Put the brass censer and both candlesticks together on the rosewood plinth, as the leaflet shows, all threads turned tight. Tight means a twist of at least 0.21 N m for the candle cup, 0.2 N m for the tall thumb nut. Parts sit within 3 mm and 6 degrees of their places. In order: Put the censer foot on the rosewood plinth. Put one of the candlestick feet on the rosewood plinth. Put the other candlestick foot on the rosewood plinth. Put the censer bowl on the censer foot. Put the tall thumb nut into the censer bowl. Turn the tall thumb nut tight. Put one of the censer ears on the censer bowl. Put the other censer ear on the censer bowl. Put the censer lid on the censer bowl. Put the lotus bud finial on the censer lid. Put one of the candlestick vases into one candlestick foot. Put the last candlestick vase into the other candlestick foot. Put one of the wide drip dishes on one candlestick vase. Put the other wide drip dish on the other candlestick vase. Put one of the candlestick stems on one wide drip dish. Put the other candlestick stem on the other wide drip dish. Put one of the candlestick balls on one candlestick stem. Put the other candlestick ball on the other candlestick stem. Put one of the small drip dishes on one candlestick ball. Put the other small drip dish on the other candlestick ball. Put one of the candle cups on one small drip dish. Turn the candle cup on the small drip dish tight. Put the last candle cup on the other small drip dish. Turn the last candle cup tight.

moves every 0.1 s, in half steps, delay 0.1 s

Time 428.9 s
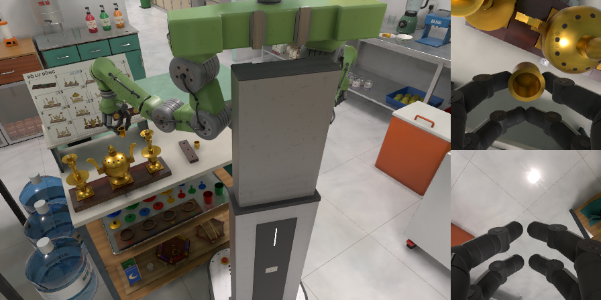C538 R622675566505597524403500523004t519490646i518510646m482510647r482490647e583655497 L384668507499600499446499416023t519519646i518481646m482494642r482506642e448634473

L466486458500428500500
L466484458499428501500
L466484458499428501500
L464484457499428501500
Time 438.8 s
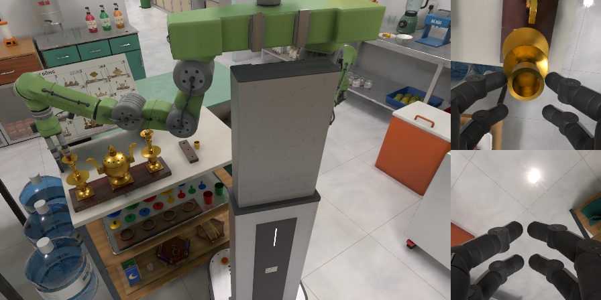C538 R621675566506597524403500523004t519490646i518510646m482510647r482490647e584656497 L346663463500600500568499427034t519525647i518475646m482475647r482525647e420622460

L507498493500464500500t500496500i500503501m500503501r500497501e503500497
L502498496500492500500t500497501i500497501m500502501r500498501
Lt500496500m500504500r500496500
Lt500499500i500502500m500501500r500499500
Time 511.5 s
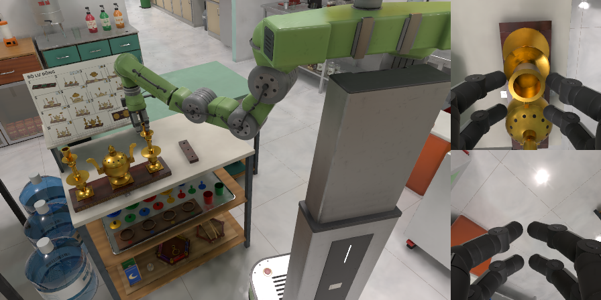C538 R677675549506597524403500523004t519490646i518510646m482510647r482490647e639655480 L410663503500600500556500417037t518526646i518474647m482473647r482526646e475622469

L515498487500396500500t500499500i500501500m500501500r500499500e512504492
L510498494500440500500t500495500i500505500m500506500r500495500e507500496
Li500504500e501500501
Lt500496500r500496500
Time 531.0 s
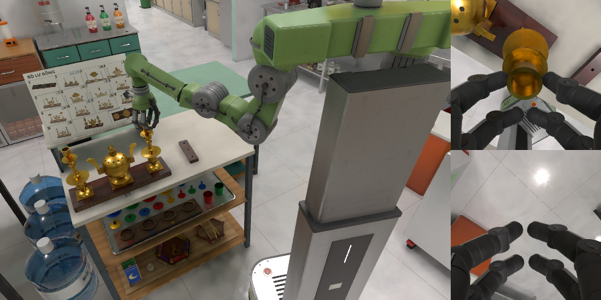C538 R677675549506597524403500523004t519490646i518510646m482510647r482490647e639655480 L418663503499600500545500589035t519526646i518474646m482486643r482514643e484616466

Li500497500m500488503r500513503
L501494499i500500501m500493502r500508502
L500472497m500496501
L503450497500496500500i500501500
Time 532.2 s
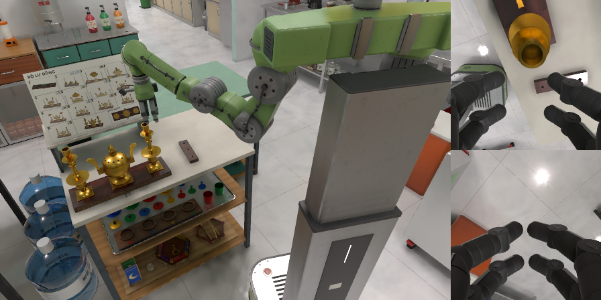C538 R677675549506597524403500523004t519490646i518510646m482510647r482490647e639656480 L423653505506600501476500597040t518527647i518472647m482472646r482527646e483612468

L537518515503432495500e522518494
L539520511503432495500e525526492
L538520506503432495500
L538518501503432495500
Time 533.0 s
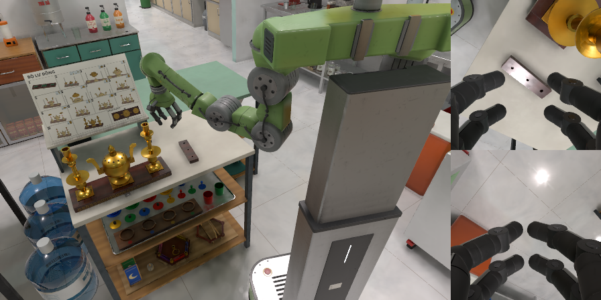C538 R677675549506597524403500523004t519490646i518510646m482510647r482490647e639656480 L438662508505599515406500534040t518528647i518472647m482472646r482527646e495626463

L537520478506432498500
Re501498501 L534518478506432498500e547542472
Re500496500 L531516481507432499500e547530472
L526512485506432500500
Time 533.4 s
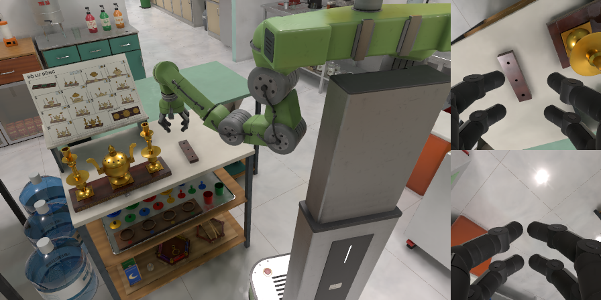C538 R677675550505597524403500523004t519490646i518510646m482510647r482490647e639655480 L445666504496598520402500480040t518527647i518472647m482472646r482527646e507638455

L522510491506432500500
L514508495504436502500
L507504499504458502500
L501502499
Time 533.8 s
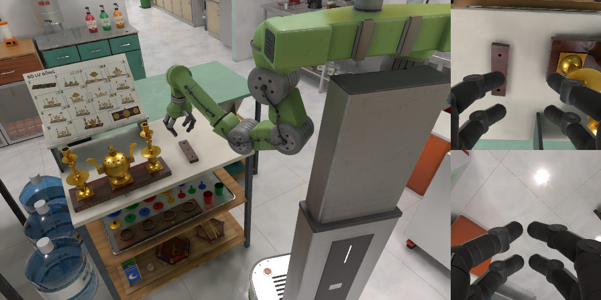C538 R677675549506597524403500523004t519490646i518510646m482510647r482490647e639655480 L449667503486597520418500443040t518527647i518472647m482472646r482527646e512644453

hold
hold
hold
hold
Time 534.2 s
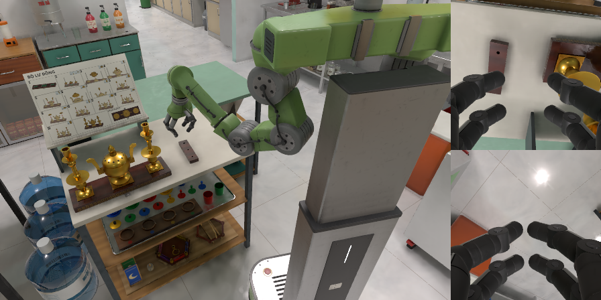C538 R677675550506597524403500523004t519490646i518510646m482510647r482490647e639655480 L448668503486597520419500441040t518527647i518472647m482472646r482527646e513645453

hold
hold
hold
hold
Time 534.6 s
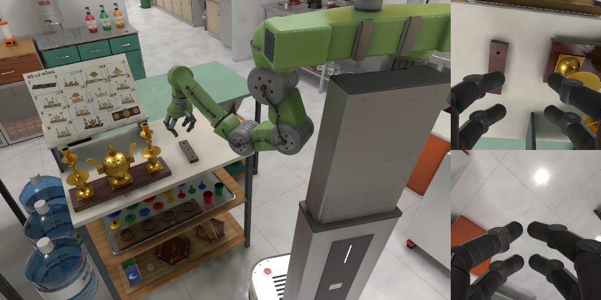C538 R677675550505597524403500523004t519490646i518510646m482510647r482490647e639655480 L448668503486597520419500441040t518527647i518472647m482472646r482527646e513645453

hold
hold
hold
hold
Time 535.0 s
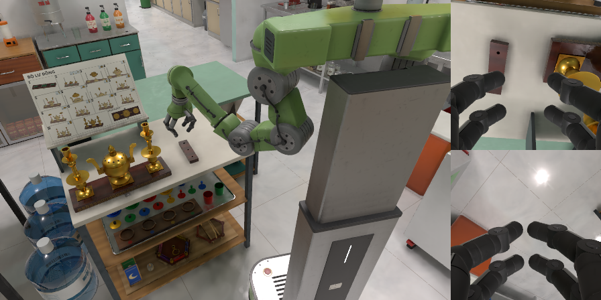C538 R677675550505597524403500523004t519490646i518510646m482510647r482490647e639655480 L448668503486597520419500441040t518527647i518472647m482472646r482527646e513645453

done
